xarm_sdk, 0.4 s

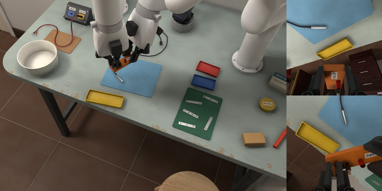R 469 -47 989, 0 1 -100, -79 62 0, 7. L 400 -23 973, 40 -15 -91, 35 94 0, 29. Camera 949 336 1679, -49 -28 -83, -51 86 1
right.set_servo_cartesian([468.9, -47.4, 988.9, -180.0, 0.4, -128.0])
right.set_gripper_position(64)
left.set_servo_cartesian([399.9, -22.7, 972.6, -180.0, 25.0, 159.6])
left.set_gripper_position(278)

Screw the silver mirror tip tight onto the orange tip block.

right.set_servo_cartesian([468.6, -48.5, 987.9, -180.5, 0.1, -120.0])
right.set_gripper_position(211)
left.set_servo_cartesian([401.9, -20.8, 972.1, -180.1, 25.1, 160.3])
left.set_gripper_position(0)
